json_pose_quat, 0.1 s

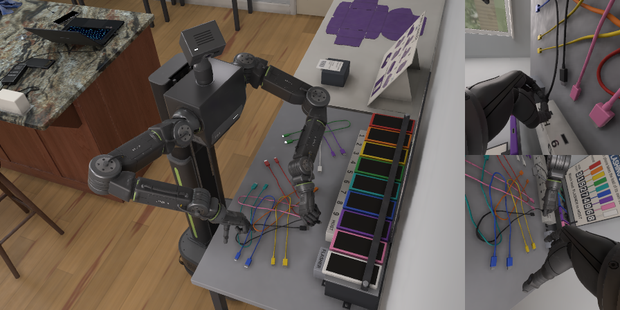R 405 -341 138, 28 -20 -94, 58 82 0, 61, tips 13 -11 103, 13 89 104, 5 37 62, -9 34 56, -18 33 50. L 564 -108 44, 67 4 -74, -6 100 0, 3, tips 14 -28 91, 16 -48 92, 5 -38 52, -9 -36 47, -18 -35 42. Base. Camera 984 -962 1370, -47 52 -71, 81 57 -11
{"right": {"position": [0.405, -0.341, 0.138], "rotation": [0.167, 0.298, 0.938, -0.051], "gripper": 0.061, "thumb": [0.013, -0.011, 0.103], "index": [0.013, 0.089, 0.104], "middle": [0.005, 0.037, 0.062], "ring": [-0.009, 0.034, 0.056], "little": [-0.018, 0.033, 0.050]}, "left": {"position": [0.564, -0.108, 0.044], "rotation": [0.360, -0.028, 0.932, 0.012], "gripper": 0.003, "thumb": [0.014, -0.028, 0.091], "index": [0.016, -0.048, 0.092], "middle": [0.005, -0.038, 0.052], "ring": [-0.009, -0.036, 0.047], "little": [-0.018, -0.035, 0.042]}, "base": [0.000, 0.000, 0.000]}

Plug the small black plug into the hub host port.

{"right": {"position": [0.405, -0.342, 0.138], "thumb": [0.013, -0.010, 0.103], "index": [0.014, 0.089, 0.104], "little": [-0.018, 0.033, 0.051]}, "left": {"position": [0.570, -0.106, 0.044], "rotation": [0.359, -0.025, 0.933, 0.011], "gripper": 0.000, "thumb": [0.016, -0.042, 0.082], "index": [0.019, -0.033, 0.082], "middle": [0.005, -0.038, 0.051], "ring": [-0.009, -0.036, 0.046], "little": [-0.018, -0.036, 0.042]}}
